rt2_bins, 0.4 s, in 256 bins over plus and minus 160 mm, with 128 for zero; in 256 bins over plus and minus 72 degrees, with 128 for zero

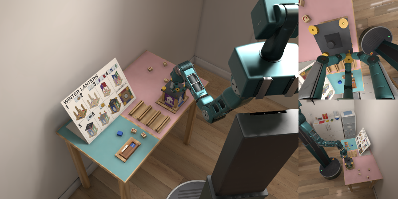R 506 141 184, -1 0 -100, -100 -10 1, 19, tips 0 -17 152, 16 9 152, -16 9 152. Base. Camera -589 433 1469, 62 -7 -78, -10 -99 1

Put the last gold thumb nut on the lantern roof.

0 128 128 127 128 128 128 247 128 128 128 128 128 128 128 128 128 128 128 128
